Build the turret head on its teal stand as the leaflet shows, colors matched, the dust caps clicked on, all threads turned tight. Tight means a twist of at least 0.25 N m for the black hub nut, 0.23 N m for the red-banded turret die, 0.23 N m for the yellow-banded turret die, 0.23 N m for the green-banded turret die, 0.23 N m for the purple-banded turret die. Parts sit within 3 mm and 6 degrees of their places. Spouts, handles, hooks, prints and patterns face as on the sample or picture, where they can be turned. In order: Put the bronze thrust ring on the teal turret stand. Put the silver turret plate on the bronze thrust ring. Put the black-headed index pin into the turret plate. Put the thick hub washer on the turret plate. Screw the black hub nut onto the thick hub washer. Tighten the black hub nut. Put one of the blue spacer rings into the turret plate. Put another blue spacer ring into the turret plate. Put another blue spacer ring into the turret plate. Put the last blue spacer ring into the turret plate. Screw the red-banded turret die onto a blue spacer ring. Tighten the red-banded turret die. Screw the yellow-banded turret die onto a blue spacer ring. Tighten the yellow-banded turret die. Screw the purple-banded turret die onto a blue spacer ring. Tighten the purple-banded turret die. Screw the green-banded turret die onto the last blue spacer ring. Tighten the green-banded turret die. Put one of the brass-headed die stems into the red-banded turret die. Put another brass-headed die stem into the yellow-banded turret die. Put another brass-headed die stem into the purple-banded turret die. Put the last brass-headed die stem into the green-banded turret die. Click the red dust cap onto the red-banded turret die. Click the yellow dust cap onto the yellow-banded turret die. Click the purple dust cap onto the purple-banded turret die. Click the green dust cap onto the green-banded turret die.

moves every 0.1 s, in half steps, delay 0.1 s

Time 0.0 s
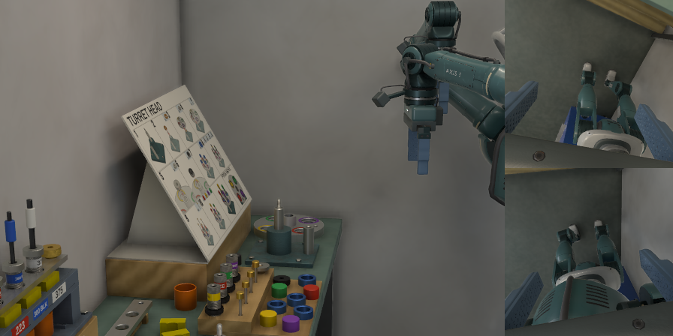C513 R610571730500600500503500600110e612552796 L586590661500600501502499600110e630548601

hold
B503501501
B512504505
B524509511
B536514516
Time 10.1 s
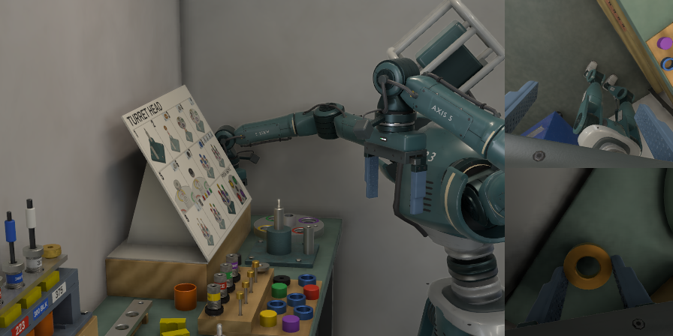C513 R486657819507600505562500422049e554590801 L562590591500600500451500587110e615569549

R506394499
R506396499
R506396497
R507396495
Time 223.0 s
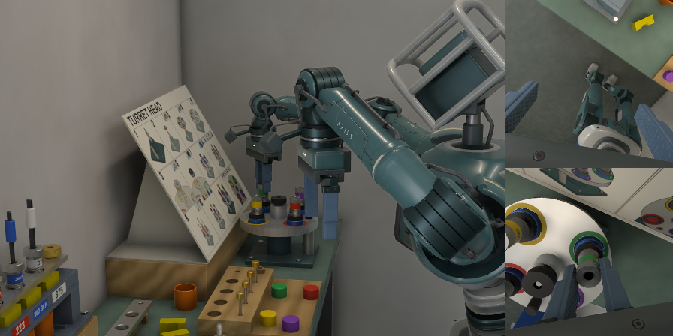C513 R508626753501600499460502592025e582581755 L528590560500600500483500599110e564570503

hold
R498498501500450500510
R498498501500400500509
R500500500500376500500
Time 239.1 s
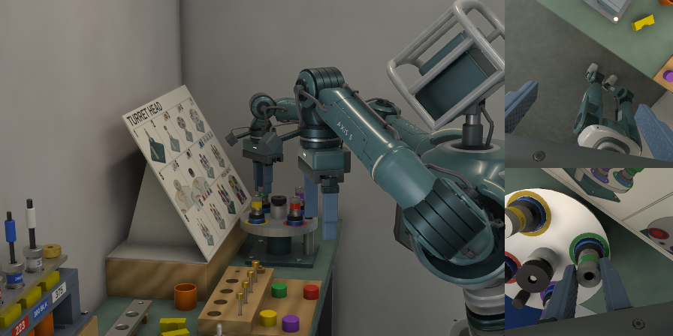C513 R508627753501600499435501576029e582582755 L528590560500600500483500599110e564570503

R500502500500384500500
R500502500502384499500
R500500500502384499500
R500500500502384499500e500498500
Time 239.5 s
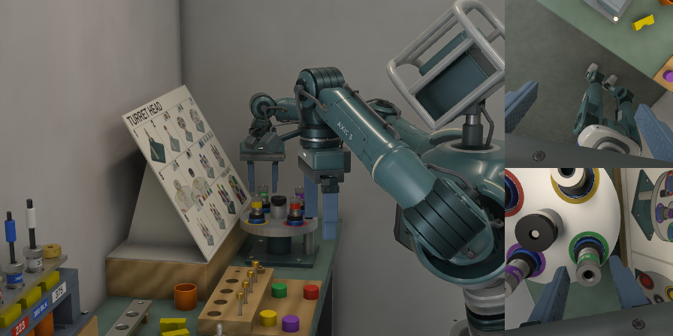C513 R508627753501600500400501503045e582583755 L528590560500600500483500599110e564570504

R500502500499384498500
R500512500499384498500
R500524500500384500500
R500534500500384500500
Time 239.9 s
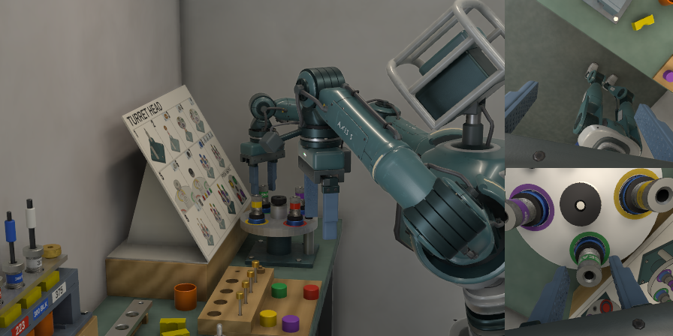C513 R508628753501600500431501428045e581583756 L528590560500600500483500599110e564570503

R500538500502392499500e506510503
R500530500502430499500
R500518500500472500460
R500508500498494501460
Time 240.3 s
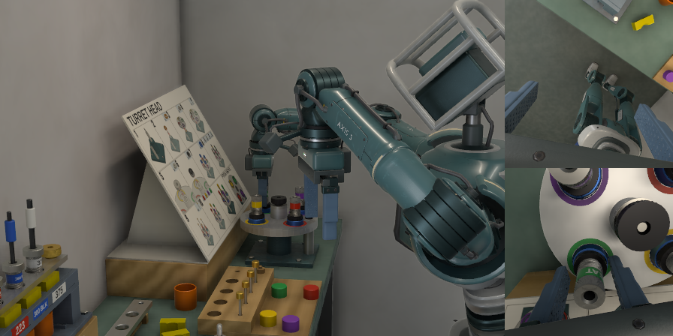C513 R508635753501600502495502400045e582586756 L528590560500600500483500599110e564570504

R503502501500500500460
R501500502500502500464
hold
hold
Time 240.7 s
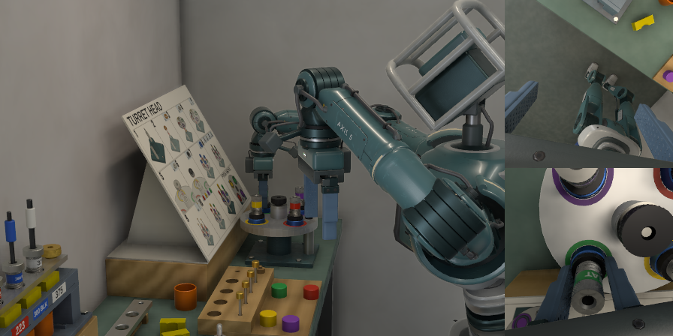C513 R508636753500600501497501400036e583586756 L528590560500600500483500599110e564570504

R501500502500548500500
R501500502500598500500
R501500502500620500500
R501500502500622500500e499492498
